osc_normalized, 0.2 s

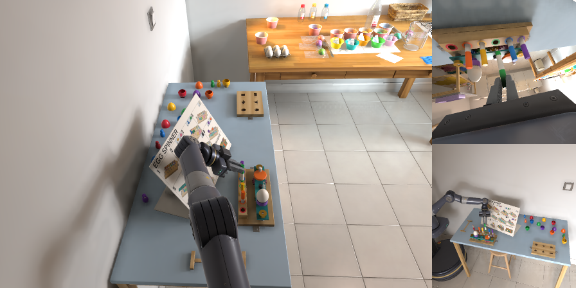R 710 40 157, 21 -74 -64, 96 28 -1, 12. Base. Camera 16 47 957, 71 7 -70, 6 -100 -5

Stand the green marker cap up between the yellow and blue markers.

[0.005, -0.012, -0.089, 0.000, 0.000, 0.000, 1.00, 0.000, 0.000, 0.000]
